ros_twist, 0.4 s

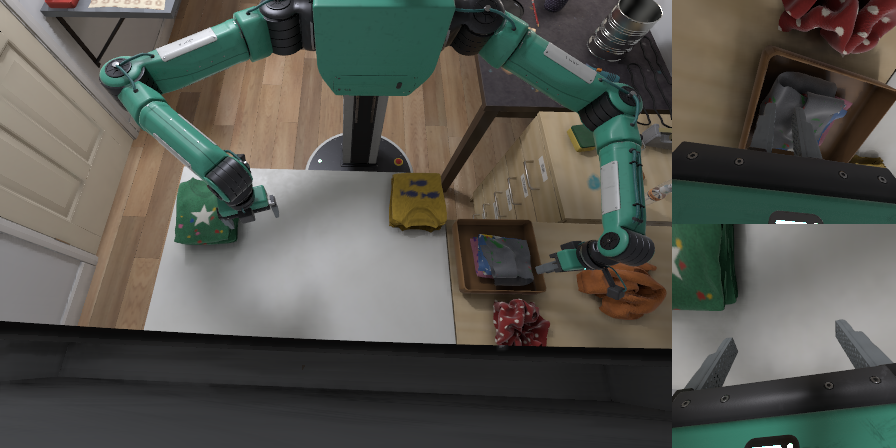R 538 -319 181, -1 -1 -100, -29 96 -1, 110. L 639 470 98, 0 -25 -97, 15 -96 25, 19. Base. Camera 865 -85 970, -37 -2 -93, -2 100 -1

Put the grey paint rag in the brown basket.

right_twist: {linear: {x: 0.000, y: 0.000, z: 0.000}, angular: {x: 0.00, y: 0.00, z: 0.00}}
right_gripper: {position: 0.110}
left_twist: {linear: {x: -0.006, y: -0.008, z: 0.022}, angular: {x: 0.02, y: 0.02, z: 0.00}}
left_gripper: {position: 0.026}
cmd_vel: {linear: {x: 0.000, y: 0.000}, angular: {z: 0.000}}
